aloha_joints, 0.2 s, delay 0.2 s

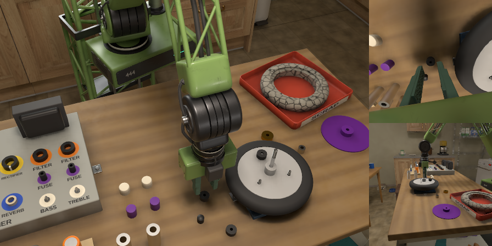R joints 15 33 113 0 34 0, 746 -187 42, 0 0 -100, 26 97 0, 31. Torso joints 567. Base. Camera 1107 -507 769, -55 40 -73, 58 81 0
[0.266, 0.578, 1.971, -0.002, 0.593, -0.001, 0.30, 0.567, 0.000, 0.000, 0.000]

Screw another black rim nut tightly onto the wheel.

[0.266, 0.595, 1.982, -0.002, 0.565, 0.002, 0.30, 0.567, 0.000, 0.000, 0.000]
